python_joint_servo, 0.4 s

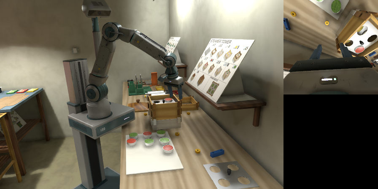R joints -20 18 11 107 9 48 -57, 470 271 252, 3 22 -98, -99 14 0, 61. Torso joints 519. Base. Camera 1078 -683 615, -65 70 -29, 74 67 -6
arm.servo_j([-0.342, 0.316, 0.194, 1.869, 0.154, 0.834, -1.002])
arm.gripper.move(0.061)
torso.move(0.519)
base.move(0.000, 0.000, 0.000)

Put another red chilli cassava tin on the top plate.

arm.servo_j([-0.175, 0.375, 0.149, 1.881, 0.171, 0.796, -1.180])
